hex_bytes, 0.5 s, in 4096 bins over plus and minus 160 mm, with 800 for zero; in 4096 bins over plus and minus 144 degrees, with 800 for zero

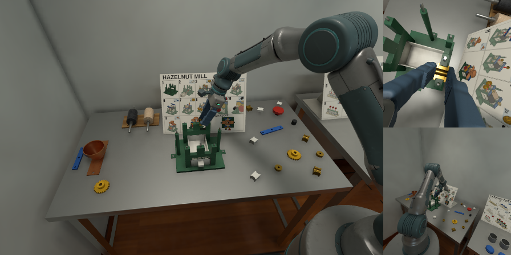R 39 572 690, -40 92 -7, -8 4 100, 25. Base. Camera 713, -1 67 74, 100 2 0

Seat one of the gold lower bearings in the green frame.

7BE8058957F77FB7FCFFF800800800
